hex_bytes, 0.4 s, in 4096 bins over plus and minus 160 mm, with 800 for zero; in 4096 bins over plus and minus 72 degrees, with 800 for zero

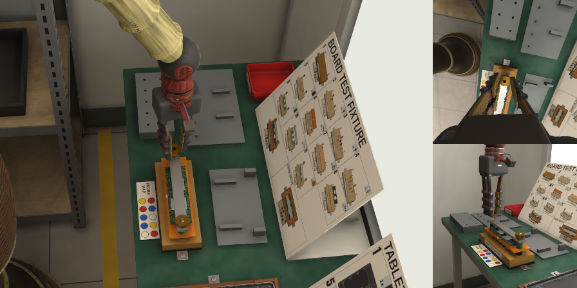R -6 1266 939, -1 100 0, 94 1 35, 25. Camera 1386, 5 80 60, 100 -7 0

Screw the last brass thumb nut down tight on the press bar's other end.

80180684B800800800FF2
